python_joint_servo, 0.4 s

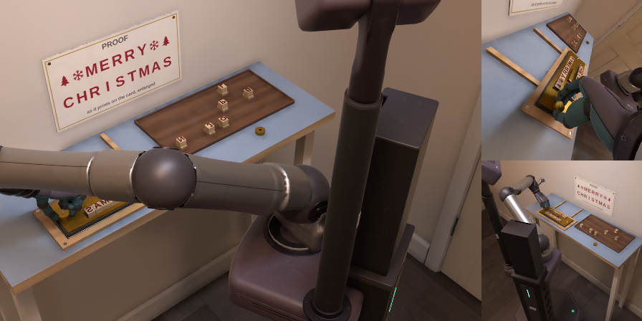R joints -60 57 -57 70 14 94 121, 519 176 32, 1 0 -100, -38 -93 0, 17, tips 16 30 124, 24 62 125, 5 63 125, -10 43 56, -22 41 51. Torso joints 567. Base. Camera -205 874 1013, 31 -68 -66, -90 -43 2
arm.servo_j([-1.045, 0.989, -0.995, 1.224, 0.239, 1.644, 2.106])
arm.gripper.move(0.017)
arm.move_thumb(0.016, 0.030, 0.124)
arm.move_index(0.024, 0.062, 0.125)
arm.move_middle(0.005, 0.063, 0.125)
arm.move_ring(-0.010, 0.043, 0.056)
arm.move_little(-0.022, 0.041, 0.051)
torso.move(0.567)
base.move(0.000, 0.000, 0.000)

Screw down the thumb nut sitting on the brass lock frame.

arm.servo_j([-1.047, 0.990, -0.993, 1.224, 0.237, 1.647, 2.101])
arm.gripper.move(0.026)
arm.move_thumb(0.016, 0.025, 0.124)
arm.move_index(0.024, 0.066, 0.125)
arm.move_middle(0.005, 0.067, 0.125)
arm.move_little(-0.021, 0.041, 0.052)
